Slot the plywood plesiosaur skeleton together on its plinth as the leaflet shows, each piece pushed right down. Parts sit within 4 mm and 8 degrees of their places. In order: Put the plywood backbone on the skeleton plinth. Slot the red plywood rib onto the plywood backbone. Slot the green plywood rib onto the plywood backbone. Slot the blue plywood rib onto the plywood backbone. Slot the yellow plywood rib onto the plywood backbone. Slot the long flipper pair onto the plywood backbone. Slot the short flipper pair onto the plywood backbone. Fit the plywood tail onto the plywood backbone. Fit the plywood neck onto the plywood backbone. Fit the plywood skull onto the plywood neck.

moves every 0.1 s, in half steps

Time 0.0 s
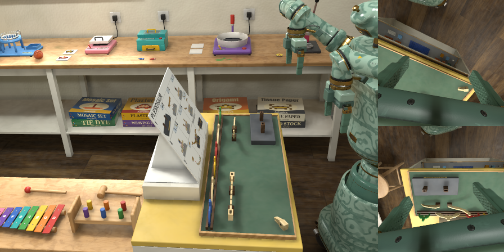C530 R596655629499600500512500401110e604613699 L611671542500600499511499401110e658616488

hold
B501500498
B505500493
R500500500 L500500500 B510500487
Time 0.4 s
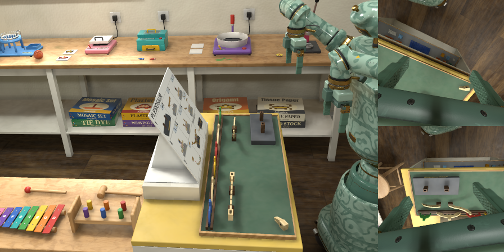C530 R596655630499600500510500401110e604613700 L609671543500600499510499401110e656616488

L498500501 B514500480
B517499474
B521499470
B523500468
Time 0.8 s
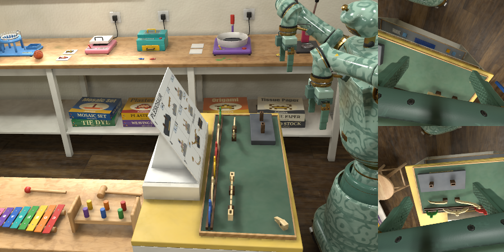C530 R589655637499600500503500400110e603613706 L595671549500600499502499400110e640616491

B524500466
B523499466
B522499468
B520499471
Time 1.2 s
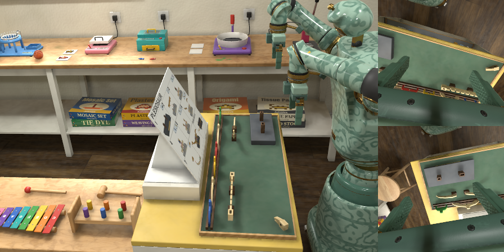C530 R582656647500600500493500400110e603613714 L579671559500600499493499400110e619616496

B517500475
B513500481
B509500488
hold
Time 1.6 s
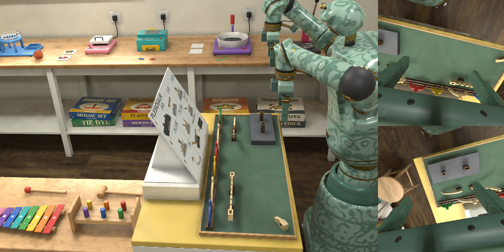C530 R578656652500600500488500401110e603613719 L572671564500600499488499401110e606616500

hold
hold
hold
hold
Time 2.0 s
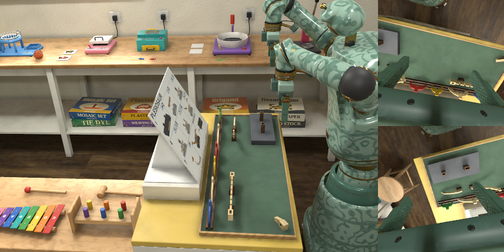C530 R579656652500600500488500401110e603613719 L572671564500600499488499401110e606616500

hold
hold
R494510516500508500460 L489510490500506500460e493520490
R486524532500516500460 L474522476500516500460e484544483
R482532543500526500460 L465530469500526500460e482556479
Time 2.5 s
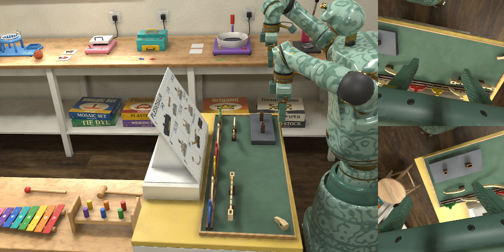C530 R577658655500600500482500402110e603615722 L570673562500600499482499402070e604621499

R481534546500534500500 L463532466500532500460e486554482
R479534548500538500500 L465532465500536500475e491546484
R479534548500538500460 L463532466500536500500
R479534548501538502460 L463532466499536503500
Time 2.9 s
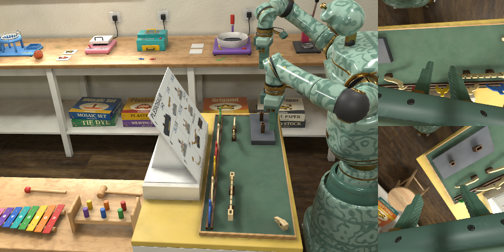C530 R573665665500600500457500410055e606620729 L562680554501600499458500409028e602631495

R479536548503538501468 L462532467499538503500
R479534548502538499500 L461532465500538500500
R481534547500538500500 L463532466500536500500
R481534547500538500500 L463532466499536503500
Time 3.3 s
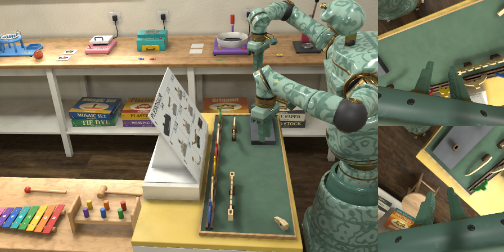C530 R568673675500600500434500425023e608626735 L553688547501600499435500424028e601637494

R479534548501538502500 L463532466499536503500
R479534548501538502500 L461532465501538502500
R479534548500536500500 L462532467500538500500
R481536547500538500500 L463532466498536501500
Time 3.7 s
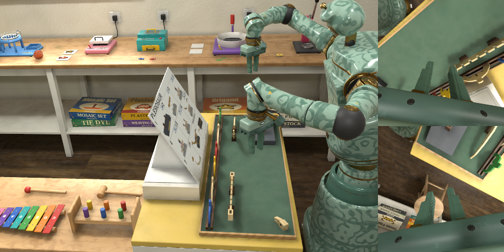C530 R563680685500600499416500446023e611631739 L545695539501600499417500444028e600642493

R479536548500538500500 L463532466499536503500
R479536548502538499500 L463532466501538502500
R481532547503536501500 L463532464501538502500
R484528539501524502500 L462532467499536503500
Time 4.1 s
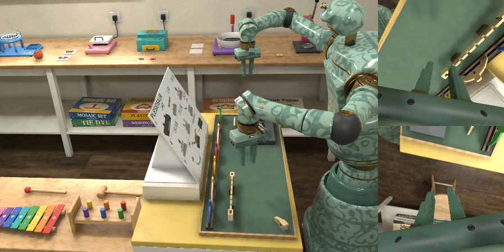C530 R559688695500600500404500471023e613636742 L538702532501600499405500469028e598646494

R489520529500514500500 L462532467499536503500
R494510516500506500500 L462532467501538502500
L462534467500538500500
L463536466499534503500
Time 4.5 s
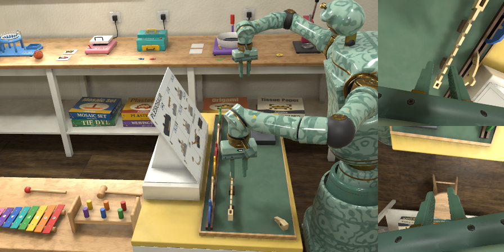C530 R557691699500600499403500478023e614638743 L530709524501600499400501496028e595650496

L465536469499530503500
L475532478499522503500
L487524490
L497512497
